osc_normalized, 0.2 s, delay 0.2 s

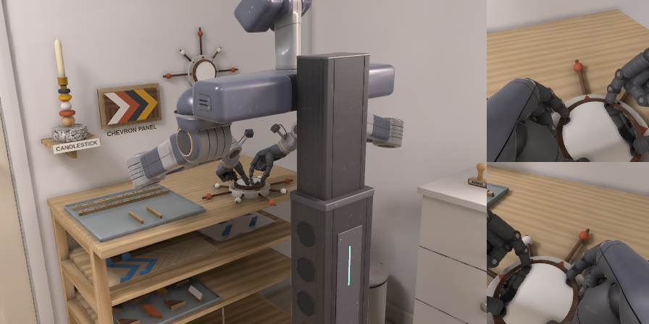R 497 -258 53, -1 53 -85, 100 1 0, 37, tips 16 11 125, 15 82 125, 6 43 74, -10 40 66, -22 39 59. L 497 -181 53, 0 -54 -84, -100 -1 1, 36, tips 16 -12 125, 15 -82 125, 6 -43 74, -10 -40 66, -21 -39 60. Base. Camera -823 746 580, 78 -56 -27, -59 -81 -3

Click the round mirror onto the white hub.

[-0.083, -0.061, 0.173, 0.000, 0.000, 0.000, -0.05, 0.008, -0.076, 0.000, 0.007, 0.077, -0.007, 0.000, 0.000, 0.000, 0.000, 0.000, 0.000, 0.000, 0.000, 0.000, -0.085, 0.064, 0.174, 0.000, 0.000, 0.000, -0.07, 0.011, 0.073, 0.002, 0.001, -0.074, 0.000, 0.000, 0.000, 0.000, 0.000, 0.000, 0.000, 0.000, 0.000, 0.000, 0.000, 0.000, 0.000]
